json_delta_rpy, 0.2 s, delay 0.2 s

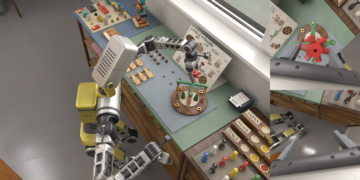R 304 -335 290, 17 30 -94, 87 -50 0, 110. L 558 199 297, 22 -13 -97, -50 -87 0, 80. Base. Camera 225 -881 1508, -2 62 -78, 100 -1 -4

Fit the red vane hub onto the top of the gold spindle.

{"left": {"position": {"x": 0.1, "y": 0.3, "z": -4.2}, "grip": 0.64}}
